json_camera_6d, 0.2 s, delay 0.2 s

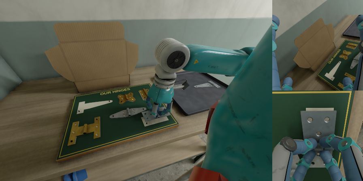R 77 79 380, -4 79 62, -48 53 -70, 11, tips 0 -11 121, 13 0 122, 0 13 122, -13 0 123. L -278 -115 -14, 42 -42 81, 87 -8 -49, 126, tips 0 73 123, 73 0 123, 0 -73 123, -73 0 123. Base. Head -47 38. Camera 361, 0 -79 -62
{"right": {"position": [0.077, 0.079, 0.380], "rotation": [0.875, 0.325, -0.358, -0.482, 0.526, -0.701], "gripper": 0.011, "thumb": [0.000, -0.011, 0.121], "index": [0.013, 0.000, 0.122], "middle": [0.000, 0.013, 0.122], "ring": [-0.013, 0.000, 0.123]}, "left": {"position": [-0.278, -0.115, -0.014], "rotation": [-0.268, -0.905, -0.331, 0.868, -0.078, -0.491], "gripper": 0.126, "thumb": [0.000, 0.073, 0.123], "index": [0.073, 0.000, 0.123], "middle": [0.000, -0.073, 0.123], "ring": [-0.073, 0.000, 0.123]}, "base": [0.000, 0.000, 0.000], "head": [-0.818, 0.666]}

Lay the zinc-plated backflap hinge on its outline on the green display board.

{"right": {"position": [0.077, 0.087, 0.382], "rotation": [0.871, 0.320, -0.372, -0.490, 0.520, -0.699], "gripper": 0.000, "thumb": [0.000, 0.011, 0.106], "index": [-0.019, 0.000, 0.096], "middle": [0.000, -0.020, 0.096], "ring": [0.020, 0.000, 0.096]}, "left": {"position": [-0.278, -0.115, -0.014], "rotation": [-0.268, -0.905, -0.331, 0.868, -0.077, -0.490], "gripper": 0.126, "thumb": [0.000, 0.073, 0.123], "index": [0.073, 0.000, 0.123], "middle": [0.000, -0.073, 0.123], "ring": [-0.073, 0.000, 0.123]}, "base": [0.000, 0.000, 0.000], "head": [-0.818, 0.666]}
